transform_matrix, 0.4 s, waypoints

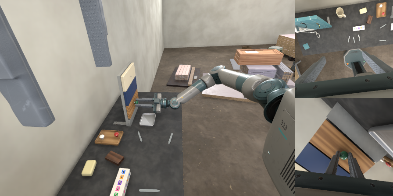R 712 -533 111, 100 0 1, 1 84 -55, 29. L 561 200 625, 0 0 -100, 0 -100 0, 128. Base. Camera 449 355 691, 18 -84 -51, -98 -16 -8
right matrix: 0.006 0.007 1.000 0.712 -0.549 0.836 -0.003 -0.533 -0.836 -0.549 0.009 0.111; gripper: 0.029
left matrix: 1.000 0.002 -0.001 0.561 0.002 -1.000 0.000 0.200 -0.001 0.000 -1.000 0.625; gripper: 0.128
base: 0.000 0.000 0.000

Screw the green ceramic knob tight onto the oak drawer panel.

right matrix: -0.005 0.000 1.000 0.711 -0.794 0.608 -0.004 -0.536 -0.608 -0.794 -0.003 0.110; gripper: 0.044
left matrix: 1.000 0.002 0.000 0.561 0.002 -1.000 -0.001 0.199 0.000 0.001 -1.000 0.625
